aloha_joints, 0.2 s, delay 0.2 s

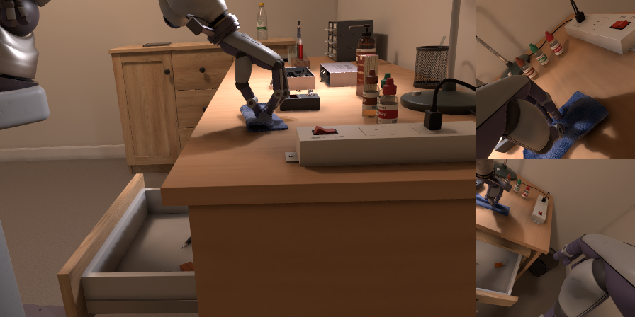R joints -44 37 108 -58 20 55, 477 137 960, 0 0 -100, 80 60 0, 106, tips 16 -12 136, 28 115 137, 6 116 138, -18 116 134. L joints 37 34 113 -130 27 133, 503 558 772, 0 0 -100, -62 -78 0, 0, tips 18 -48 133, 24 -64 137, 5 -62 136, -13 -61 134. Camera 1140 126 942, -81 48 -32, 52 85 -5
[0.642, 0.594, 1.964, -2.265, 0.463, 2.329, 0.00, 0.018, -0.048, 0.133, 0.024, -0.064, 0.137, 0.005, -0.062, 0.136, -0.013, -0.061, 0.134, -0.771, 0.650, 1.884, -1.012, 0.344, 0.954, 1.00, 0.016, -0.012, 0.136, 0.028, 0.115, 0.137, 0.006, 0.116, 0.138, -0.018, 0.116, 0.134]

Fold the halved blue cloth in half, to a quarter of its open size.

[0.628, 0.562, 1.986, -2.227, 0.463, 2.299, 0.00, 0.020, -0.070, 0.123, 0.022, -0.045, 0.130, 0.005, -0.054, 0.133, -0.013, -0.060, 0.134, -0.771, 0.649, 1.884, -1.012, 0.344, 0.955, 1.00, 0.016, -0.012, 0.136, 0.028, 0.115, 0.137, 0.005, 0.116, 0.138, -0.018, 0.116, 0.134]
